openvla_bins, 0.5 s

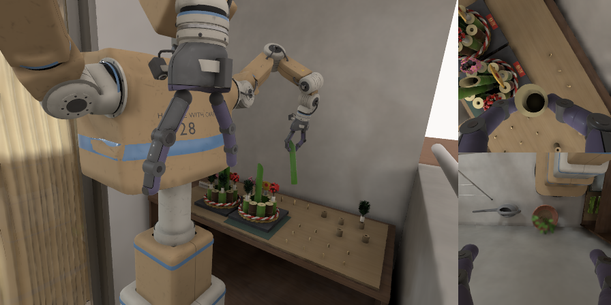R -39 20 323, -5 97 23, 59 -16 80, 126, tips 0 -74 146, 0 74 147. L 293 -18 1145, -17 87 47, 89 -7 45, 21, tips 0 20 145, 0 -18 146. Base. Camera 560, 5 -97 -23

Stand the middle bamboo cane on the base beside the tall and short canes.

128 128 128 128 128 128 255 128 128 128 128 128 128 95 120 107 147 55 123 13 128 128 128 128 128 128 128 128 128
